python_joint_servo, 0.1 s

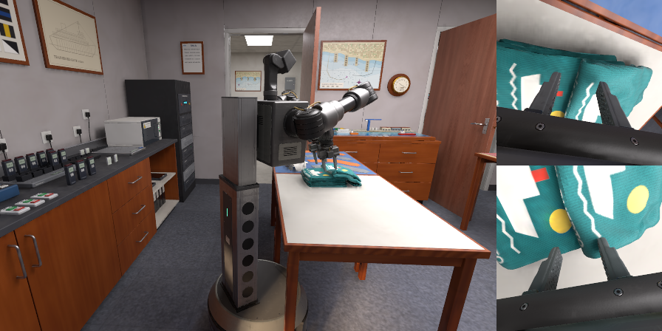R joints 109 -5 -117 113 -66 -5 140, 452 -18 110, 25 -4 -97, 88 -41 24, 50. L joints 105 22 -115 113 -58 -7 -115, 515 124 112, 21 -14 -97, 89 -38 25, 50. Torso joints 694. Base. Camera -594 -1030 509, 44 86 -27, 89 -46 0
right.servo_j([1.903, -0.091, -2.035, 1.967, -1.144, -0.081, 2.443])
right.gripper.move(0.050)
left.servo_j([1.830, 0.389, -2.015, 1.978, -1.013, -0.118, -2.001])
left.gripper.move(0.050)
torso.move(0.694)
base.move(0.000, 0.000, 0.000)

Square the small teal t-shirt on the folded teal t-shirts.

right.servo_j([1.885, -0.101, -2.062, 1.958, -1.124, -0.104, 2.442])
left.servo_j([1.805, 0.385, -2.025, 1.968, -1.003, -0.142, -2.012])
torso.move(0.696)
